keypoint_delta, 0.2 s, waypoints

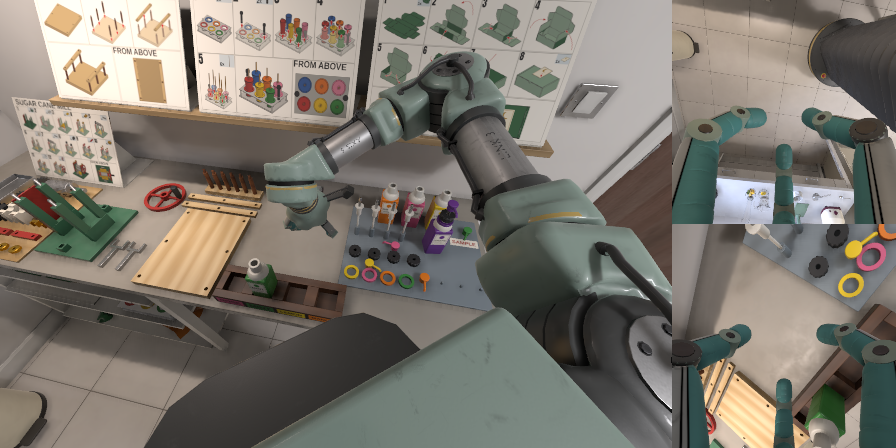R -48 475 407, 9 90 42, -21 43 -88, 71, tips 0 -43 146, 38 22 146, -38 22 146. L -487 110 -38, 0 100 0, 88 0 47, 40, tips 0 28 146, 24 -14 146, -24 -14 146. Head -25 50. Camera 694, 0 77 64, 100 0 0

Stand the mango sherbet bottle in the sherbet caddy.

R553500537498499497501497506t500501500i500500500m500500500 L500500500504500502496500498t500500500i500500500m500500500
